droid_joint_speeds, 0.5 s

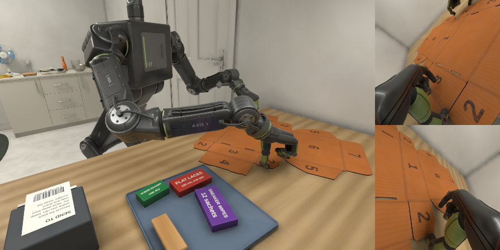R joints 45 30 -40 75 63 -53 -28, 614 -157 14, 18 8 -98, 67 72 18, 41, tips 14 9 117, 15 85 118, 6 44 74, -10 40 66, -21 39 60. L joints 8 37 -13 117 39 -65 -4, 462 215 15, 18 -2 -98, -85 51 -17, 42, tips 15 -7 117, 15 -86 118, 6 -44 74, -9 -40 66, -21 -39 59. Torso joints 373. Base. Camera 610 -737 349, -42 83 -38, 90 44 -3

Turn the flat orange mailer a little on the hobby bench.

[0.03, -0.03, 0.00, -0.07, 0.01, 0.00, -0.04, 0.57, 0.004, 0.001, -0.002, 0.000, 0.000, 0.000, 0.000, 0.000, 0.000, 0.000, 0.000, 0.000, 0.000, 0.000, 0.000, 0.00, -0.01, -0.01, 0.02, -0.02, -0.01, 0.02, 0.57, 0.000, -0.003, -0.001, 0.000, 0.000, 0.000, 0.000, 0.000, 0.000, 0.000, 0.000, 0.000, 0.000, 0.000, 0.000, 0.000, 0.000, 0.000, 0.000]
